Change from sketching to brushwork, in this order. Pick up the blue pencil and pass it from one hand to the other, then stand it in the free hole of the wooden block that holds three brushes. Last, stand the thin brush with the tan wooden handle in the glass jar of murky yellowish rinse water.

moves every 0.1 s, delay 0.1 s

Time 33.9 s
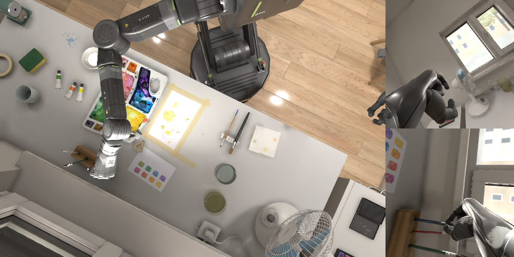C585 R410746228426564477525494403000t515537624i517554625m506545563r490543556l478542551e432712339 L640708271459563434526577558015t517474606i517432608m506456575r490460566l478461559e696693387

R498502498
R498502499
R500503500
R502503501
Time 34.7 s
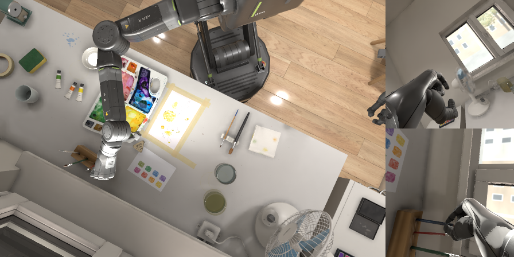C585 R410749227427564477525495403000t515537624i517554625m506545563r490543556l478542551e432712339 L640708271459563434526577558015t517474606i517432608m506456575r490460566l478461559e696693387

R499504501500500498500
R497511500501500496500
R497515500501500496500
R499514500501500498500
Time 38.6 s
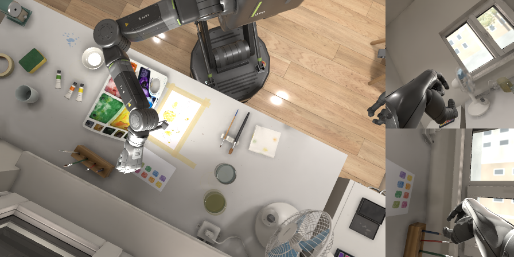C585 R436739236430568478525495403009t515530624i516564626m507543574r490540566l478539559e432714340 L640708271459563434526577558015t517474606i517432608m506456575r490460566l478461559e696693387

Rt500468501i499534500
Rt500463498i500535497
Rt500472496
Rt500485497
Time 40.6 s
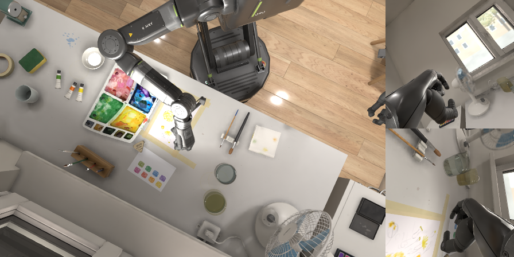C585 R489773259454587482556512418017t517522607i518564608m507543574r490540566l478539559e436720335 L640708271459563434526577558015t517474606i517432608m506456575r490460566l478461559e696693387

R550504518503489494500t501509500
R550501519502488494500t500500499i500498499
R549498519502488495500t500500498i501495498m500500499r500500499l500501499
R548495520501488495500t500501500i500500499m499500500r500499500l500500501
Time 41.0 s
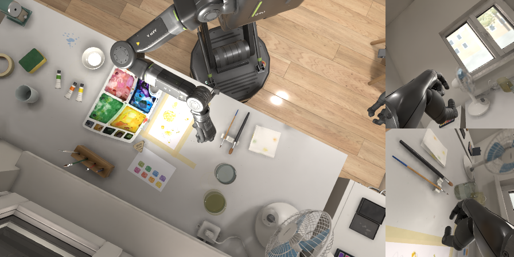C585 R512774267465591478571510430010t517527606i518561607m507543574r490540566l478539559e443733331 L640708271459563434526577558015t517474606i517432608m506456575r490460566l478461559e696693387

R548492521500487494500i500501500r500500501
R547490521500487494500m500500501r500500501
R546490522500486495500t500502499i500498500m500500499r500500499l501501499
R544493521499487495500t500501500i499501501m500500501r500500499l501500500
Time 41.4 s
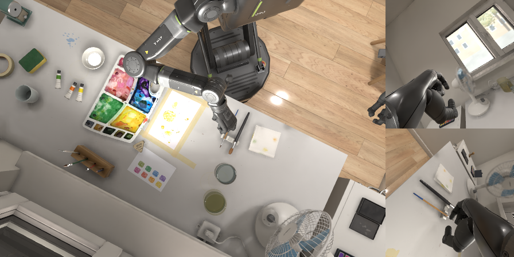C585 R533771276477593472584504446007t517530606i518562607m506543574r490540566l478539560e452743326 L640708271459563434526577558015t517474606i517432608m506456575r490460566l478461559e696693387

R531507514499490496500i500501501
R518522507500493497500m500500501r500500501
R506526501
R500522498
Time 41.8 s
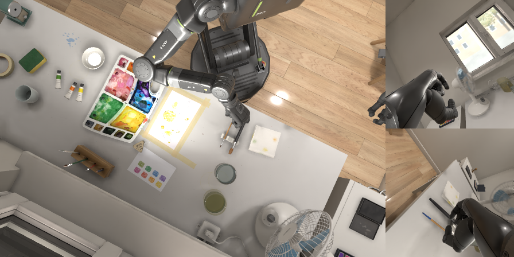C585 R543776279484594470589501455007t517531607i518563608m506543575r490540566l479539560e456748327 L640708271459563434525577558015t517474606i517432608m506456575r490460566l478461559e696693387

R499513498
hold
hold
hold
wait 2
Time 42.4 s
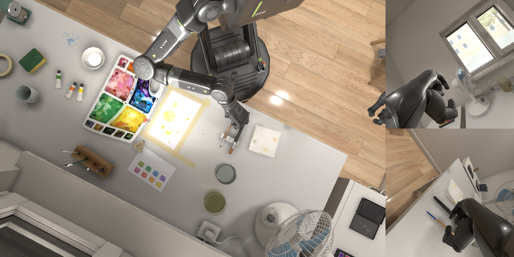C585 R543781279484594470589500455007t517531607i518563608m506543575r490540566l479539560e456750329 L640708271459563434526578558015t517474606i517432608m506456575r490460566l478461559e696693387

R498499500
hold
hold
hold
R498508500
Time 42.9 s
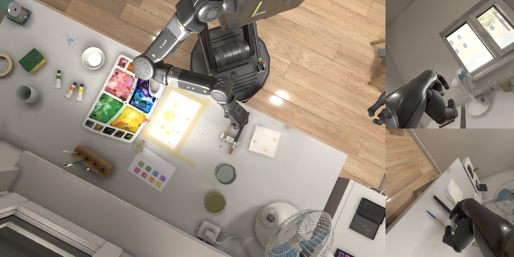C585 R542781278484594470589500455007t517531607i518563608m506543575r490540566l479539560e456749329 L640708271459563434526577558015t517474606i517432608m506456575r490460566l478461559e696693387

R497515499499499500500
R498516499
R499512499
R499509500
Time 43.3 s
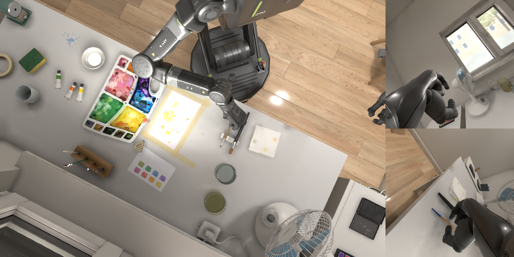C585 R541787278485594469590500456007t517531607i518563608m506543575r490540566l479539560e455750332 L640708271459563434526577558015t517474606i517432608m506456575r490460566l478461559e696693387

R499506499
R500503499
R500501500
hold
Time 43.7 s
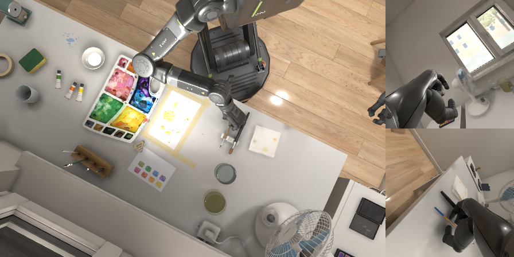C585 R541789278485594469590500456007t517531607i518562608m506543575r490540566l479539560e455750332 L640708271459563434526578558015t517474606i517432608m506456575r490460566l478461559e696693387

hold
Rt500505500i500495500
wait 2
Rt500502500i500495501
hold
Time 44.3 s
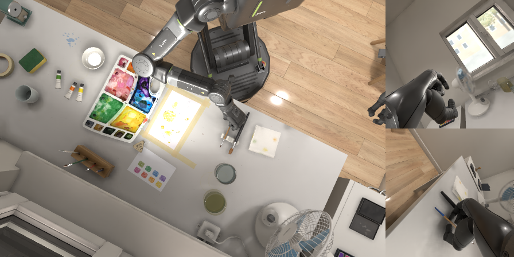C585 R541789278485594469590500456000t517536607i518558607m506543574r490540566l479539560e455750332 L640708271459563434526578558015t517474606i517432608m506456575r490460566l478461559e696693387

Rt500501500i500495501
Rt501502500i501495500
Rt500503500
Rt500499499i500499499
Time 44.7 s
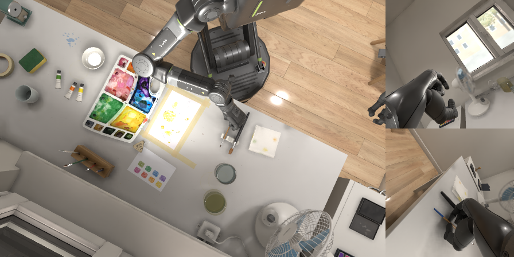C585 R541789278485594469590500456000t517537607i519554608m506543574r490540566l479539560e455750332 L640708271459563434525578558015t517474606i517432608m506456575r490460566l478461559e696693387

Rt500502498i500498498m500500499r500500498l500501499
Rt501504497i501495497m500500497r500500497l500500497
Rl501500497
R499498500t501505498m500500497r500500497l501500497
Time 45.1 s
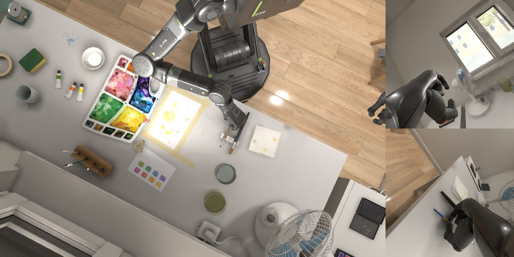C585 R541789278485594469590500456000t517537606i519552607m506543573r490540564l479539558e455750332 L640708271459563434526578558015t517474606i517432608m506456575r490460566l478461559e696693387

R500495500m500500497r500500497l501501497
R500491500t500504498m500500497r500500497
R500489500t500502499i500498499m500500497r500500497l500500498
R500488500m500500497r500501498l500501498
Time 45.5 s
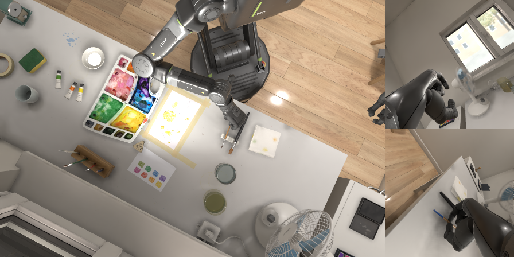C585 R541787278485594469590500456000t517537606i520552607m506543569r490540561l479540555e455750331 L640708271459563434526578558015t517474606i517432608m506456575r490460566l478461559e696693387

R500487500m500501498
R499486500r499502500l500501500
R499485501
R500488501
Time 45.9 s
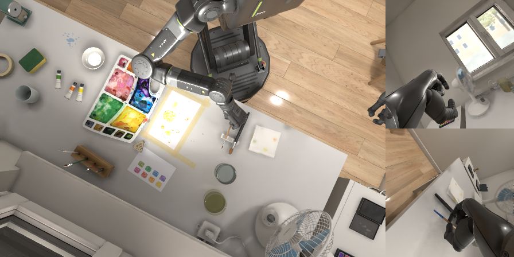C585 R541781278485594469590500456000t517537606i519552608m506544567r490541559l479541553e455748329 L640708271459563434526578558015t517474606i517432608m506456575r490460566l478461559e696693387

hold
hold
hold
R499491492502504496500
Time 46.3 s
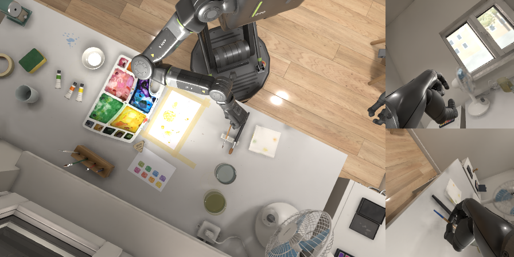C585 R541779278485594469590500456000t517537606i519552608m506544567r490542560l479541554e455748329 L640708271459563434526577558015t517474606i517432608m506456575r490460566l478461559e696693387

R498483483503507493500
R497478476504510490500
R497474473505512488500
R497471471505513488500
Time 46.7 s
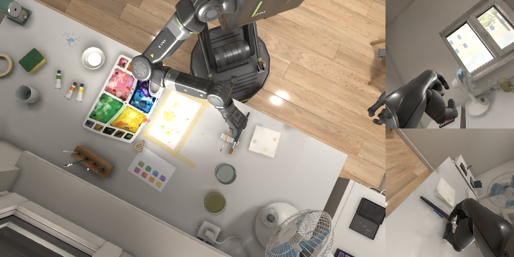C585 R541772270493597475583492445000t517537606i519552608m506544567r490542560l479541554e455746325 L640708271459563434526578558015t517474606i517432608m506456575r490460566l478461559e696693387

R497471471505513488500t501502499m500500501l500499501
R497471470505513487500
R496471470505513487500
R496471470505513487500
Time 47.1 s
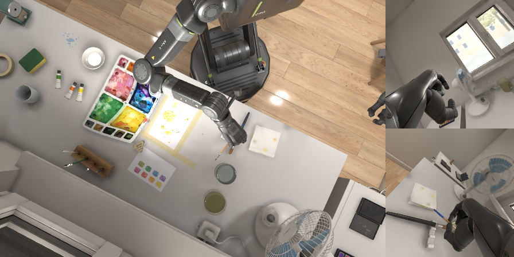C585 R540761259505598482570484431000t518537606i519552608m506544567r490542560l478540555e458746321 L640708271459563434526577558015t517474606i517432608m506456575r490460566l478461559e696693387

R497471470504513487500
R497472470504513488500
R496474470505513488500
R496476470505513487500
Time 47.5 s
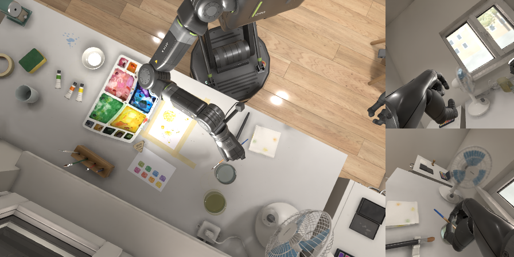C585 R539748244523597487549477416000t518537606i519552608m506544567r490542560l478540555e465745313 L640708271459563434526577558015t517474606i517432608m506456575r490460566l478461559e696693387

R496478469505513487500
R497480468505514487500
R496482466505514487500
R496485466504513488500
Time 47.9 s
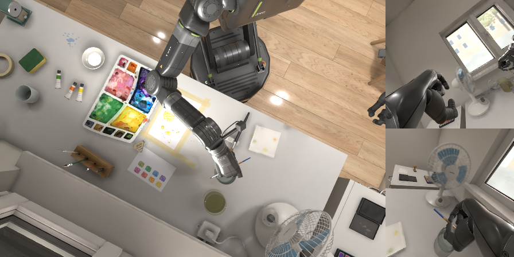C585 R538739230540591489526478406000t518537606i519552608m506544567r490542560l478540555e472744307 L640708271459563434526577558015t517474606i517432608m506456575r490460566l478461559e696693387

R496486466504513488500
R496487466505513487500t500503499l501501499
R496487466505514487500i500497499m500500499r500500499
R497488465504514488500t501504498m500500498r500500498l501501498
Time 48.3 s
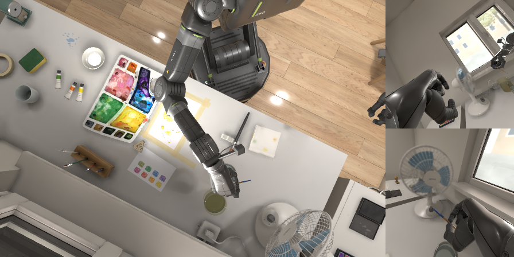C585 R537733214554583487504483402000t518537606i519552608m506544567r490542560l478540554e480742300 L640708271459563434526577558015t517474606i517432608m506456575r490460566l478461559e696693387

R497489465504514488500t501505498i501496498m500500497r500501497l500501498
R496496467505513488500t501505497i501495497
R494506471504512489500m500501498r500501498l500501498
R493525483502507493500t501505497m500501498
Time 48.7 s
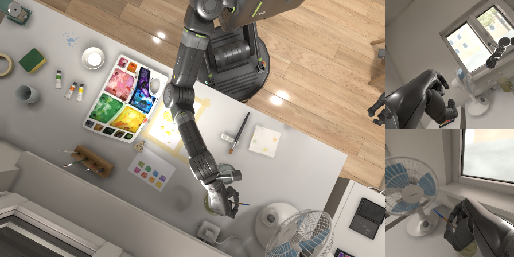C585 R537730200564574482484491402000t518537606i519552608m506544565r490543557l478541552e487739296 L640708271459563434526577558015t517474606i517432608m506456575r490460566l478461559e696693387

R492542494t501505498
R492546500
R493539501t501503499i501497499
R494530501t500502499i500498499m500499502r500500501l500499501
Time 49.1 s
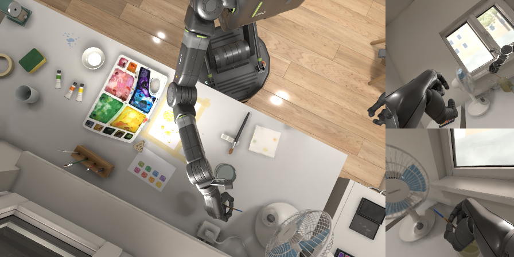C585 R533747195568571480478494403000t518538606i519552608m506545563r490543556l478542551e488745300 L640708271459563434526577558015t517474606i517432608m506456575r490460566l478461559e696693387

R496523501m500499503r500499502l501499502
R497517501500501500500t500502499m500499504r500499503l501499503
R498513501
R498511500
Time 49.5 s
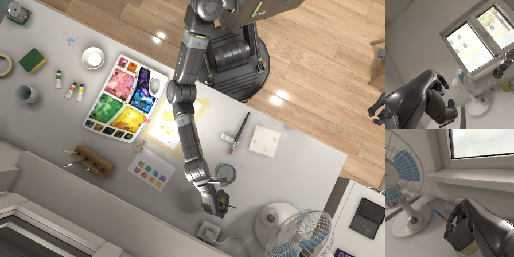C585 R532757195568571479477494403000t518537606i519552608m506544566r490542559l479541553e488748303 L640708271459563434526577558015t517474606i517432608m506456575r490460566l478461559e696693387

R498511501
R499506501
hold
hold
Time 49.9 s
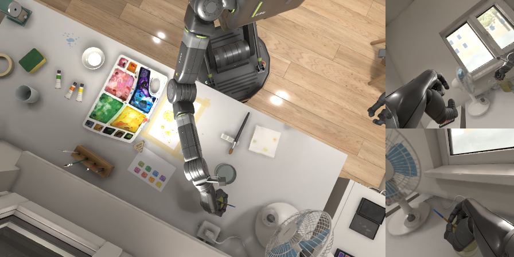C585 R531761195568571479477494403000t518537606i519552608m506544567r490542560l479541554e488749303 L640708271459563434526577558015t517474606i517432608m506456575r490460566l478461559e696693387

hold
hold
R500498501
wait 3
Rt500501499i500499499
Rt500501500i500499500
Rt500499500i500501500
Rt500498500i500502500
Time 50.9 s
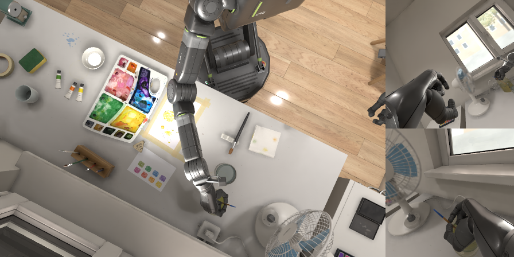C585 R531760195568571479477494403000t517537606i519553608m506544567r490542560l479541554e488749303 L640708271459563434526577558015t517474606i517432608m506456575r490460566l478461559e696693387

Rt500497500i500503500
Rt500497500i499503500
Rt500492500i499510499m500500502r500500502l500500502
Rt500490500i499512499l500499504
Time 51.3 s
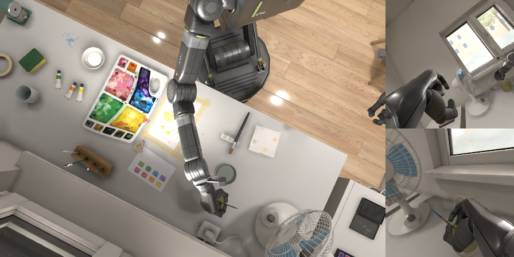C585 R531760195568571479477494403003t517532606i518557608m506544567r490542560l479541554e488749303 L640708271459563434526577558015t517474606i517432608m506456575r490460566l478461559e696693387

Rt500494500i499510500m500500502
Rm500500505r500500502l501498503
Rm500500505r500500502l500500502
Rl500500501
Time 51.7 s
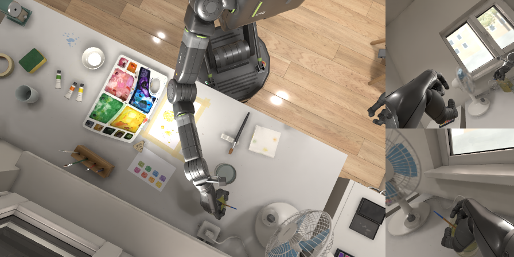C585 R531760195568571479477494403014t517526606i517567608m506544572r490542563l479539559e488749303 L640708271459563434526577558015t517474606i517432608m506456575r490460566l478461559e696693387

R497496502r500500502l500500501
R491493504m500500501
R485489505
R479485506r500499501
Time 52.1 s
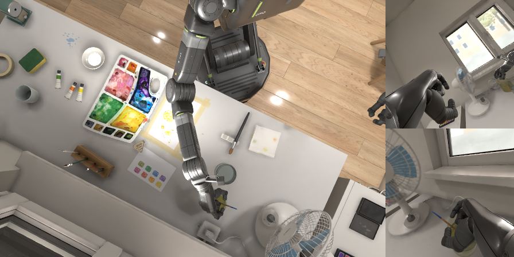C585 R528758196568571479477494403014t517526606i517567608m506544574r490542565l478539559e485749304 L640708271459563434526577558015t517474606i517432608m506456575r490460566l478461559e696693387

R477480511
R477476518r500499501
R480472524
R484471528
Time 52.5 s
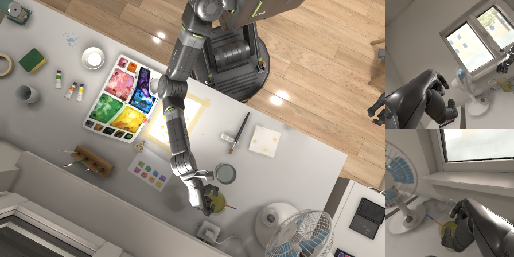C585 R518748203568571479476494403014t517526606i517567608m506544574r490541566l478539559e476748308 L640708271459563434526577558015t517474606i517432608m506456575r490460566l478461559e696693387

R488473529
R490476526
R492480522
R494484517
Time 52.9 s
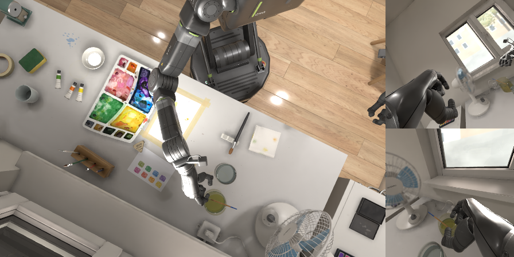C585 R514738214567571479476494403014t517526606i517567608m506544574r490540566l478539559e469748313 L640708271459563434526577558015t517474606i517432608m506456575r490460566l478461559e696693387

R496489511
R498495505
hold
hold
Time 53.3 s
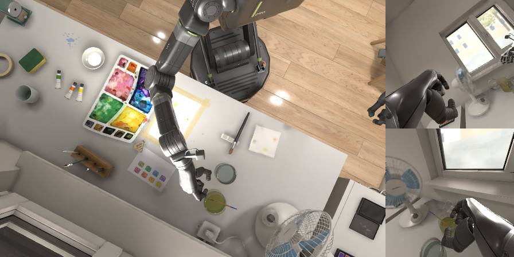C585 R513736217568571479477494403014t517526606i517567608m506544574r490540566l478539559e467748314 L640708271459563434526577558015t517474606i517432608m506456575r490460566l478461559e696693387

R500498501
hold
hold
hold
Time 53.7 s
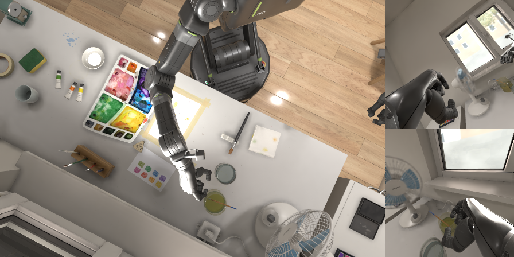C585 R513736217568571479477494403014t517526606i517567608m506544574r490540566l478539559e467747314 L640708271459563434526577558015t517474606i517432608m506456575r490460566l478461559e696693387

hold
hold
hold
hold
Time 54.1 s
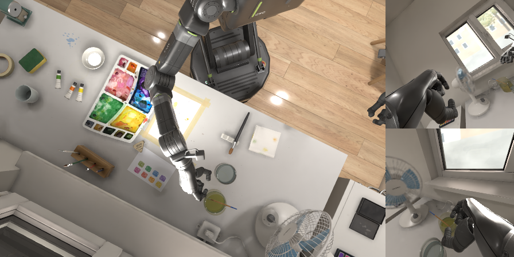C585 R513736217568571479477494403014t517526606i517567608m506544574r490540566l478539559e467747314 L640708271459563434526577558015t517474606i517432608m506456575r490460566l478461559e696693387

done
